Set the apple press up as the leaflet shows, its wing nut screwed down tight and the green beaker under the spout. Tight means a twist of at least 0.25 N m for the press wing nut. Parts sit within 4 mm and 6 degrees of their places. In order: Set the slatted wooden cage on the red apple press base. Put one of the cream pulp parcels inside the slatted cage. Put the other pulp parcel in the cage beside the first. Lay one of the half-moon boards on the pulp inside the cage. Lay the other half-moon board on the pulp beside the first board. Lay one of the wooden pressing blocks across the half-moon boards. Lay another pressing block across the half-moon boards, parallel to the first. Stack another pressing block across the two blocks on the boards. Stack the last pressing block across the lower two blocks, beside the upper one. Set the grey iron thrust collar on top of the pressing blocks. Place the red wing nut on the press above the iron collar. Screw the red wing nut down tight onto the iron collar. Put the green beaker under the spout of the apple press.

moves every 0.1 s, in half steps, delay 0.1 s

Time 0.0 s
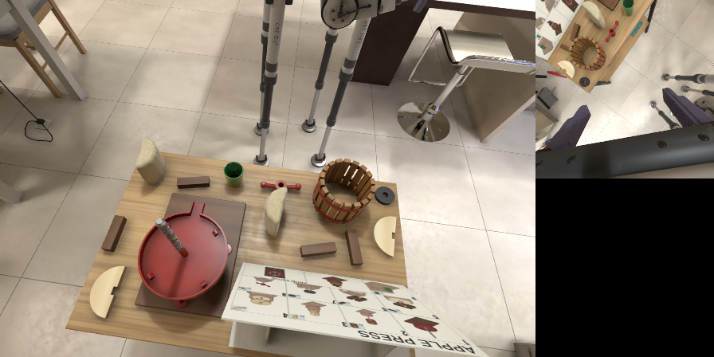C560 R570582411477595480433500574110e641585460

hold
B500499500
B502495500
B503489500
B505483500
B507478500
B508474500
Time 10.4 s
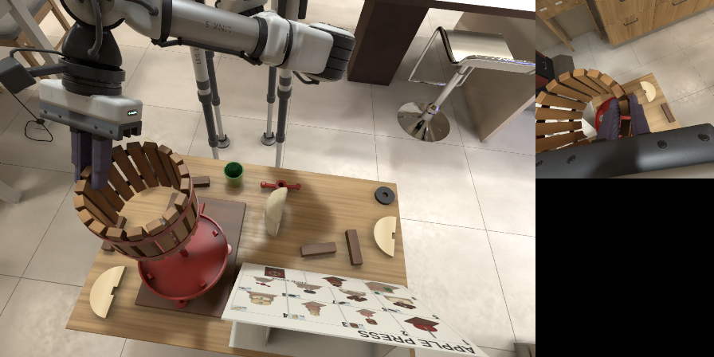C560 R442596298481578440404499529016e530586366

R504608504
R503604503
R501596501e516550496
R501580501
R501564501
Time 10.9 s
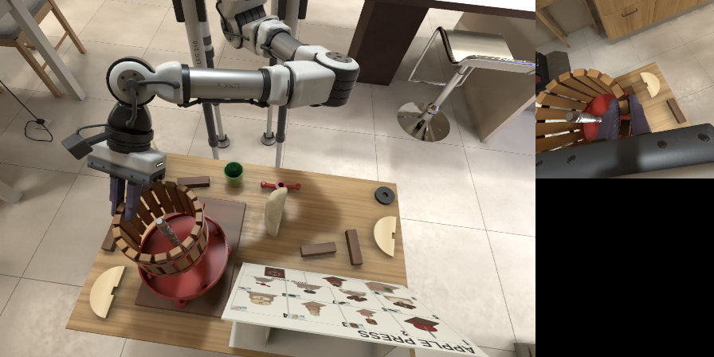C560 R443625298481577439404499529016e536600365

R503546503
R501532501
R501514501
hold
hold
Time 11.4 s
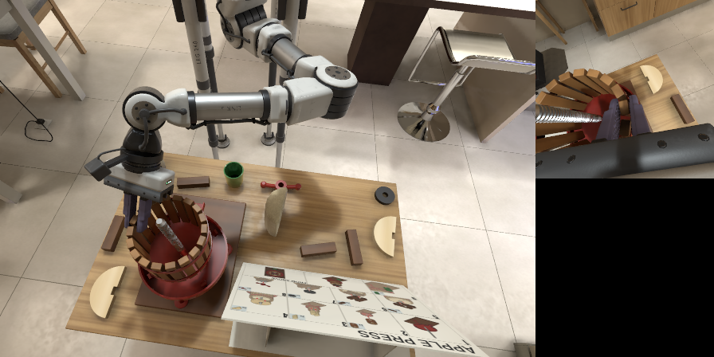C560 R443637298481577440404499529016e537606365

hold
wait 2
R504510499499504493500
R509520495499506490500
R507526496499504493500
R503526500
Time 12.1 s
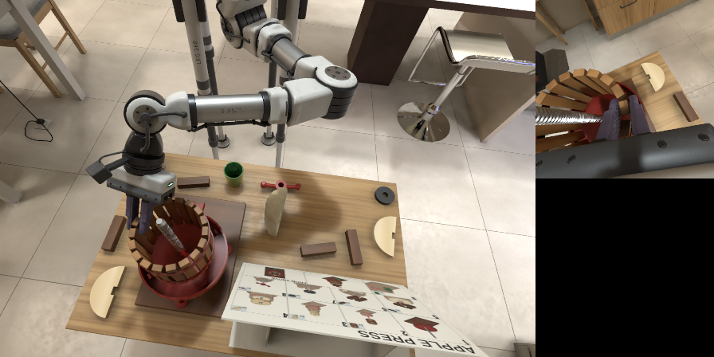C560 R443640298482578440405502531016e538607365

R500522503
R500512500
R500504500
R500502500500500497519
hold
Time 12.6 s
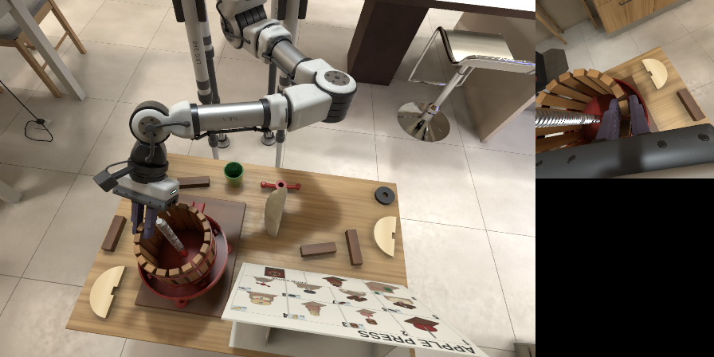C560 R444645297482578440405503532016e538609365

R501502501
hold
hold
hold
R500496500
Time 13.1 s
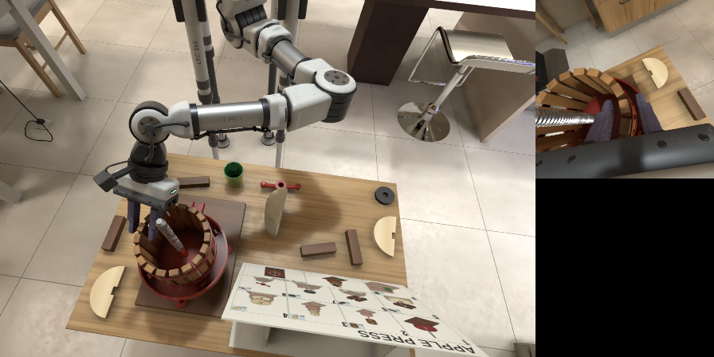C560 R444645298483578440405504532035e538609365

R500476500
R499454501
R488434514501500501500
R482428530503498500500
R498450559509498497500
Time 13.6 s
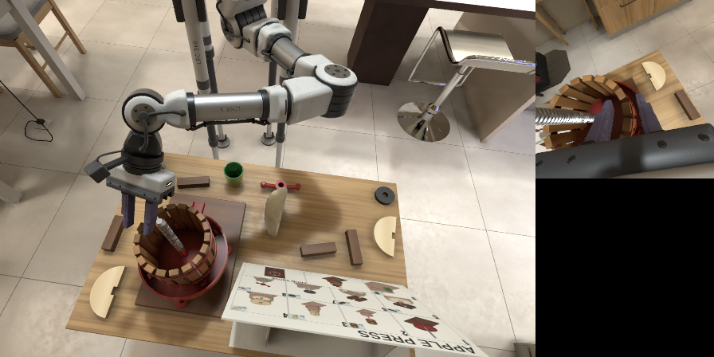C560 R443636299483578440405503532035e537604365

R521482581513498496540
R557506578513498496500
R583518562514498495500
R596524550517496495500
R600526543519496496500
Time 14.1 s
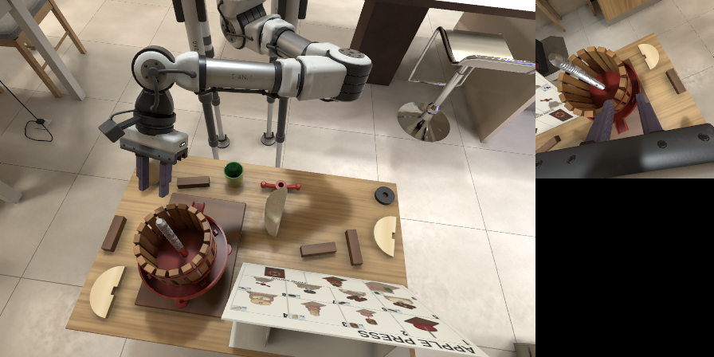C560 R452631316486584448405503530038e545600372

R605528536519498496500
R606528532519498496500e561532569
R604530529519496496500e556532568
R604530526517496495500e546528567
R604532523517498495500
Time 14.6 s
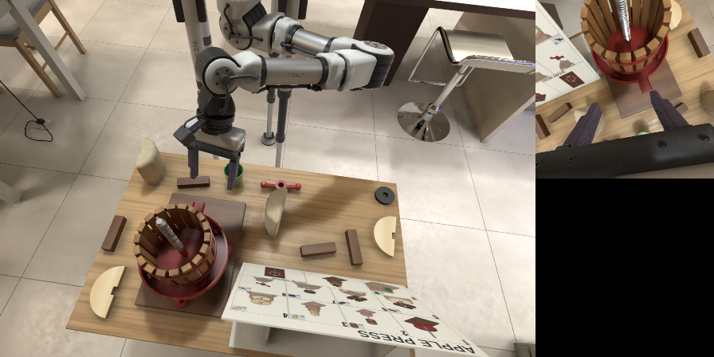C560 R479638326490592462404501528075e562607390

R603536522517498495500
R597540519514496495500
R586542516511496498500
R569542512509498497500
R552540509509500497500
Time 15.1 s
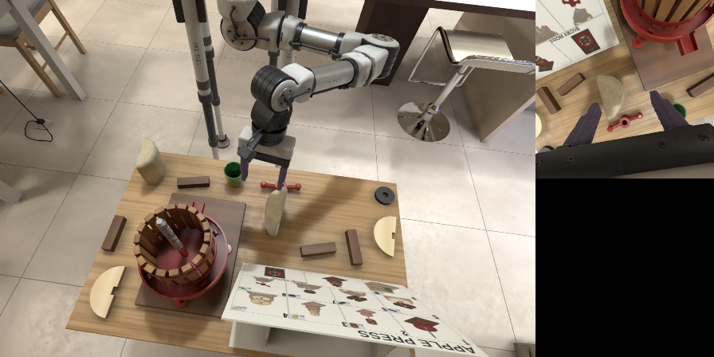C560 R506648332493596474404500526075e572615408

R535536505
R520528504
R507516502
hold
hold
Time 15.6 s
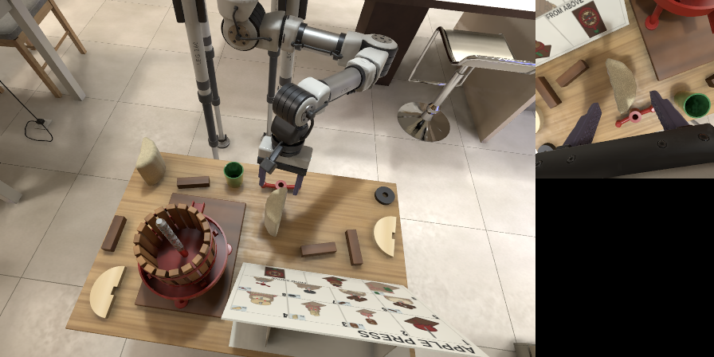C560 R514656334494597478404500526075e574619414

hold
R499518499500496500500
R497536497501494501500
R497544497
R499542499500498500500e497528500
